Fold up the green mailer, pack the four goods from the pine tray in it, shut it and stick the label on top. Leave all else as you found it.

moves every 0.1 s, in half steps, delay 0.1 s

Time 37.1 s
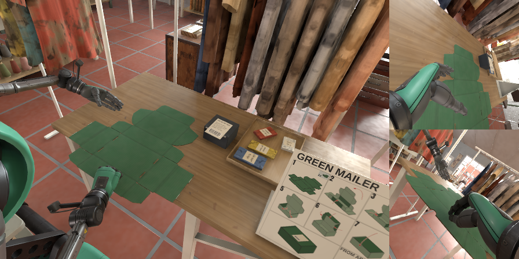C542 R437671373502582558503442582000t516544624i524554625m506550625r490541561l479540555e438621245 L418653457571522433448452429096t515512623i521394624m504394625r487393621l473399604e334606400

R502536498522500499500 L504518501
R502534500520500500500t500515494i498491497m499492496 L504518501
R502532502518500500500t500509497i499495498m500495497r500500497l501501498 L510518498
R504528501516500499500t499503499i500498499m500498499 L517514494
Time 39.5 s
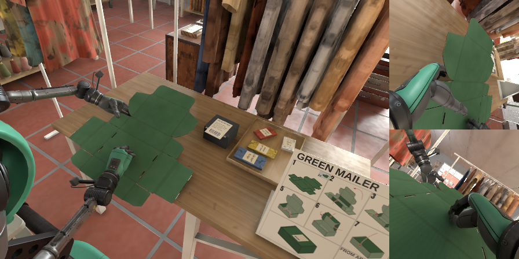C542 R444670402517564575514423562000t516546623i524555625m506551625r490541560l478540555e418632272 L438660447570521432450447432096t515512623i521394624m504394625r487393621l473399604e347607398

R500536500t502519492i496486495m499486494r500500499l501500499 Li501500500
R500538498t501513495i497490496m499488495 Li501502500
R502532498t501507498i498493497m501490496 Li501504501
Rt501500500i499495498m502493497r500500501l500500501 Li501507502
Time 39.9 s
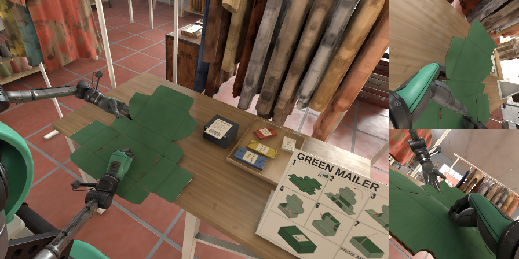C542 R444674402517563576514422561000t515551621i524555626m503553626r490541560l479540554e418632275 L437660447570521432450447432096t515512623i520394623m504394625r487393621l472399604e347607398

Rl500500502 Li501509503
R497524496494500501500r500500502 Li501510503
Rt499499501m500492497 Li501510503
Rr500499501l500500501
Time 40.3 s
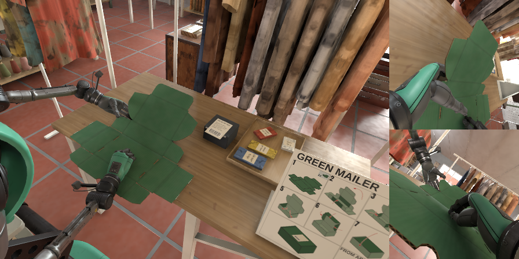C542 R445675402518562576514422561000t516552621i525557626m506554626r490541561l479540555e418632275 L437660448570521432450447432096t515512623i521399625m504394625r487393621l472399604e347607398

hold
hold
hold
R498526498 L490486482501512494500i500504501e480502502
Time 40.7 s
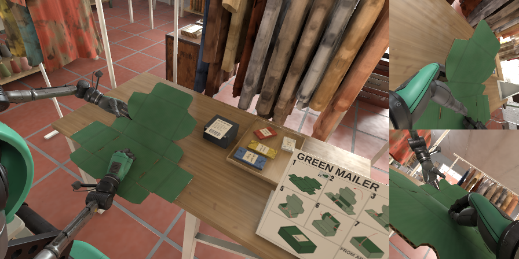C542 R445675402518562576514422561000t517552622i525557626m506554626r491540562l479540556e418632275 L437659448570521432450447432096t515512623i521402626m504394625r487393621l472399604e347607398

R498530498 L479472466504524489500e466504503
L470474465507532486500
L470482473512532487500i500504501l500498499
L476490482516530491500l499497498
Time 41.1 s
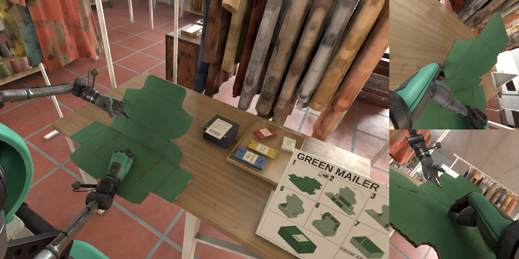C542 R445675402518562577514421560000t517553622i525558626m506554626r491540562l479540556e418632275 L433655442561519423437453438096t515512623i522401626m504394625r487393621l472399604e343607398

L479498488521530494500
L482502491525528493500i499504500
L482504491525528495500
L482504491525528495500i498504501
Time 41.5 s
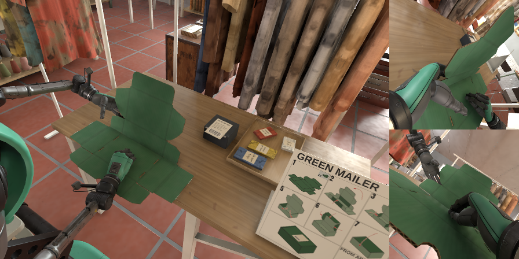C542 R445675402518562577514421560000t517553622i525558626m506554626r491540562l479540556e418632275 L428653438545529416422467447096t515512623i522400626m504394625r487393621l472399604e344605400

L482506491525526495500i498506501
L484508491528526496500i498507502
L483510489528526496500i498508502
L483512487528524496500i499509502
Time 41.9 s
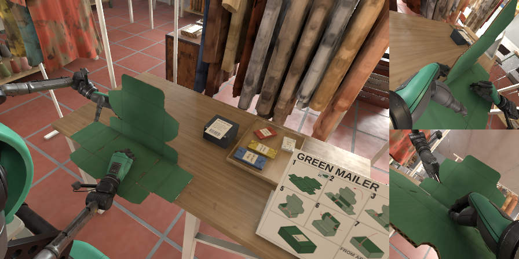C542 R445675402518562577514421560000t517553622i525558626m506554626r491540562l479540556e418632275 L423655436530545416411481458096t515512623i521399625m504394625r487393621l472399604e344604401

L481514486528524498500
L483516485528522498500i499507501
L483518487530522498500i499506501
L485518487531520500500i499506501
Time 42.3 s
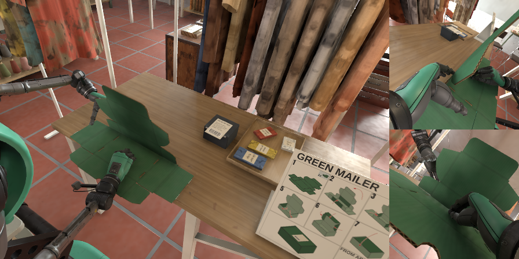C542 R445675402518562577514421560000t517553622i525558626m506554626r491540562l479540556e418632275 L420657433518560422405490470096t515512623i521402626m504394625r487393621l472399604e339605400

L487518484531518500500e459504498
L489520484533516499500i499506501
L489522484535516499500
L489526486535516499500
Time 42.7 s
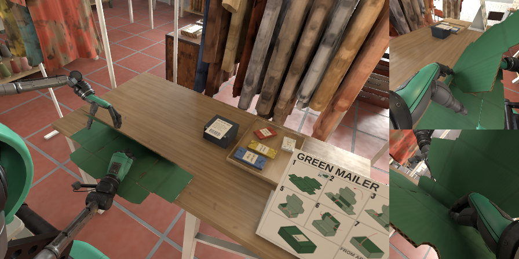C542 R445675402518562577514421560000t517553622i525558626m506554626r491540562l479540556e418632275 L416661429508579440401498484096t515512623i520405627m504394625r487393621l472399604e331607400

L489528488531514500500i500504501
L494520493518508500500
Li500503501
Li500503500
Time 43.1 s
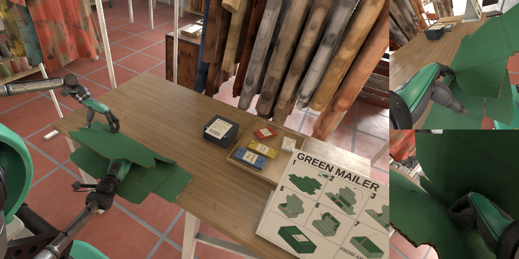C542 R445675402518562577514421560000t517553622i525558626m506554626r491540562l479540556e418632275 L414665428505591458400502493096t515512623i521403626m504394625r487393621l472399604e324608398

Li500503500
Li500502500
Li499505502
Li499506502
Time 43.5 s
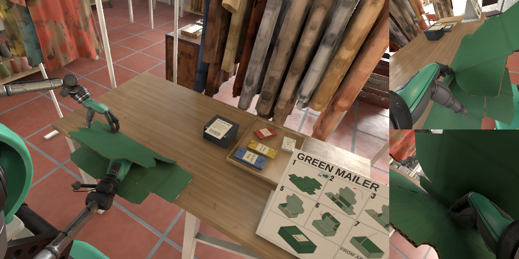C542 R445675402518562577514421560000t517553622i525558626m506554626r491540562l479540556e418632275 L414665427506591458400503493096t515512623i521402626m504394625r487393621l472399604e323608398

L500514498499502504500i500504501
Li500503500
Li500502500
Li500501500
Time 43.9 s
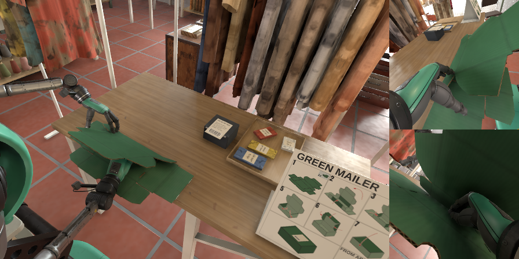C542 R445675402518562577514421560000t517553622i525558626m506554626r491540562l479540556e418632275 L414665428506591458400503493096t515512623i520402626m504394625r487393621l472398604e323608398

hold
hold
Li500503501
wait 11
L512502518491500506500i500502500
L521492541483498506500
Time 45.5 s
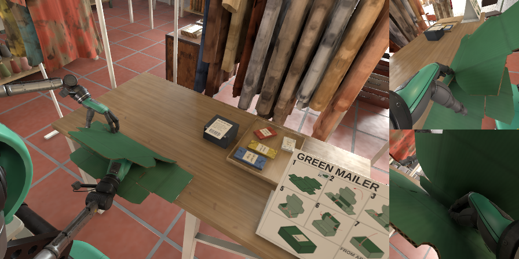C542 R445675402518562577514421560000t517553622i525558626m506554626r491540562l479540556e418632275 L414665428506591458400503493096t515512623i521402626m504394625r487393621l472398604e323608398

L525492554480494504500
L520496559482492502500i500503501
L508502558488494500500i500504501
L497504554494496501500
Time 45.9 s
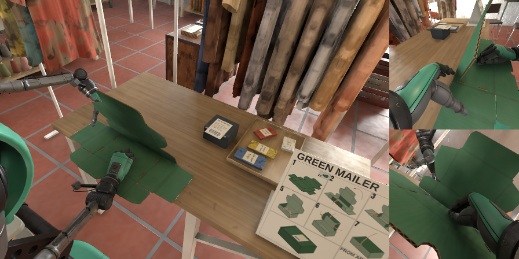C542 R445675402518562577514421560000t517553622i525558626m506554626r491540562l479540556e418632275 L418663438506584446401501489096t515512623i521404626m504394625r487393621l472398604e339604402

L495504534i500501500
Li500494499
L501504506i500491498
Li500491498
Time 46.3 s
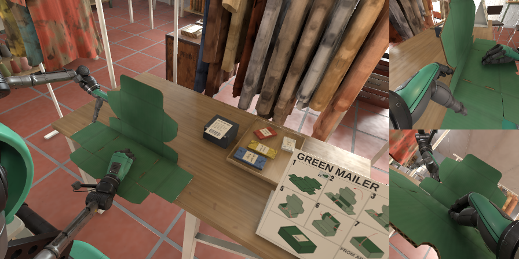C542 R445675402518562577514421560000t517553622i525558626m506554626r491540562l479540556e418632275 L417664444507583444401500488096t515512623i521402626m504394625r487393621l472398604e348599404

hold
Li501497499
hold
L501504504
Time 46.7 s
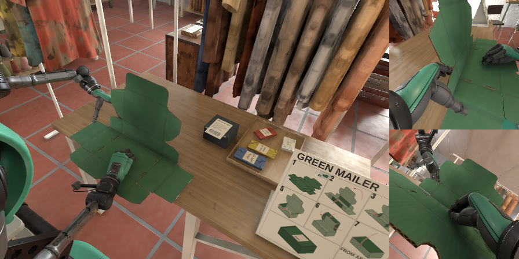C542 R445675402518562577514421560000t517553622i525558626m506554626r491540562l479540556e418632275 L417664444507583445401500488096t515512623i521395624m504394625r487393621l472398603e349599404

hold
L501504504
Li500498499
hold
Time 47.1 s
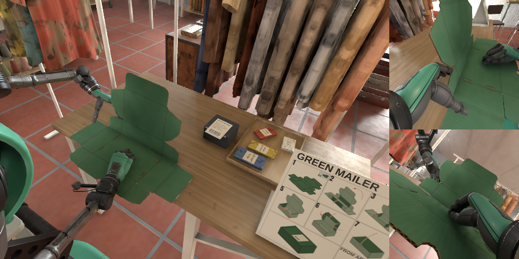C542 R445675402518562577514421560000t517553622i525558626m506554626r491540562l479540556e418632275 L417664444507583445401500488096t515512623i521396625m504394625r487393621l472398603e349598404

Li500497499
Li500498499
Li501498499r500507502l500499499
Li502499500m501500500r500535498l501516505
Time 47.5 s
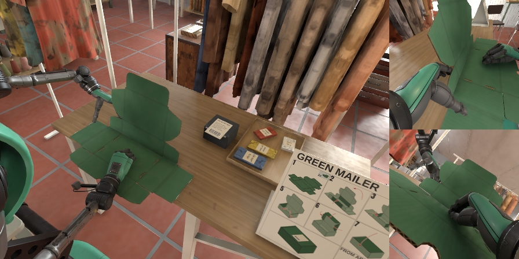C542 R445675402518562577514421560000t517553622i525558626m506554626r491540562l479540556e418632275 L417664444507583445401500488096t515512623i521395624m504394625r487393621l472398603e350598404

Lm502500500r502562473l505547499
Li502500500r503554452l507561473
Lr502527451l504541455
Lr501505472l502515461
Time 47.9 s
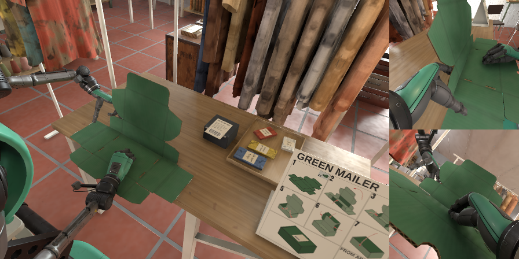C542 R445675402518562577514421560000t517553622i525558626m506554626r491540562l479540556e418632275 L417664444507583445401500488096t515512623i523394624m506394625r490459585l478457590e350598404

Ri498493498 Ll500500484
Rt498497500i498494498 Ll500499494
Ri498493498m499492497r499500501 L499502506505500495500t500496501i500505501m500506500r500500499l501499496
Rt499498501i498492498 L492504512515498485500t500490501m500511500r500500499
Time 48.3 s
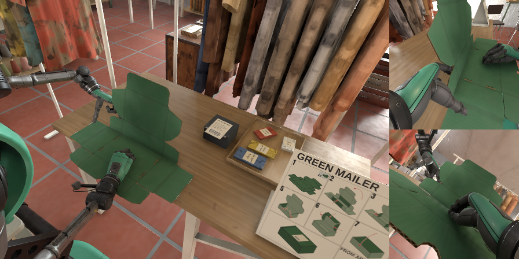C542 R445675402518562577514421560000t517553621i525558626m506554626r490540562l479540556e418632275 L417664444507583445401500488096t515512623i523394624m506394625r490460567l478461562e350598404

L484506513524496479500t500489501i500503501m500513500
L482506514528494476500t500487500m500513500
L484506513527494474500t500488500m500512500
L484506513527494474500t500499500i500503500m500501500
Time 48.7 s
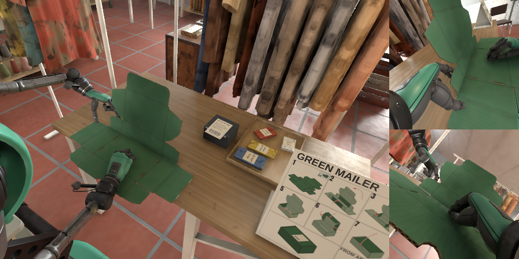C542 R444675402518562577514421560000t516553622i525558627m506555626r490540563l478540556e418632275 L414665447522590462403518486078t515497624i523398625m506410625r490460566l479461560e336605401

L480504514528494476500t500494500i500509501m500503500r500500499l500500499
L472498514527492480500t500489500i500512501m500505500r500500497l500500497e436518474
L462488512528488486500t500484499i500511501m500508499e423510473
L454476505529486494500t501487499i500509500m500507499r500500497l501500497
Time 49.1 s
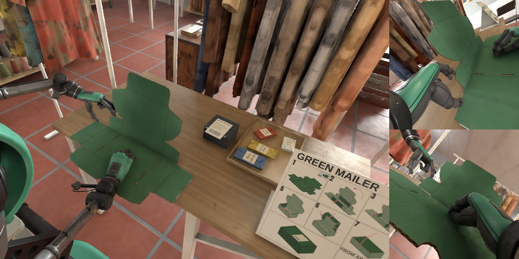C542 R444675402518562577514421560000t516553622i525558627m506555626r490540563l478540556e418632275 L409664451538591484408536487060t515487625i523408626m506416625r490460564l479461558e322611395

R500516498 L468472484529492500500t501490498i500508499m500507499r500500497l501499498
R499490494 L502482451526504509500t499509500i501505499m500497501r500500502l500500502
R503466477494502501500t500496501i499494498m500493498 L533490424523514514500r500500502l500500502
R512452449t499487502i500504500m501506500r500500501l500500501 L549492408522518516500
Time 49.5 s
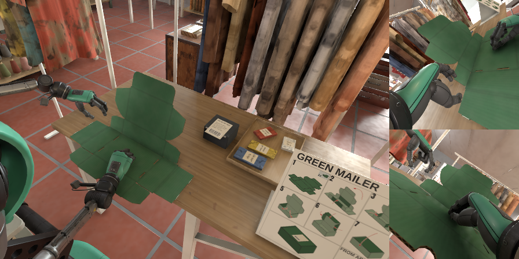C542 R444673401518564575514423563000t516550623i524556626m505551626r490540563l478540556e418632273 L406660445536593504407536493049t515482624i524418625m506420625r490460563l479461557e306610389

R513456424502498500500t499478502i500512500m501519500r500500502l500500502 L552496408520518518500r500500502l500500502
R502470410506492501500t499474502i501516500m501523500 L559500418518520519500
R489484406508488500500t499480500i499514499r500500502 L569508431514524518500
R482492404510486500500i499508499l501499501 L577518447510528518500
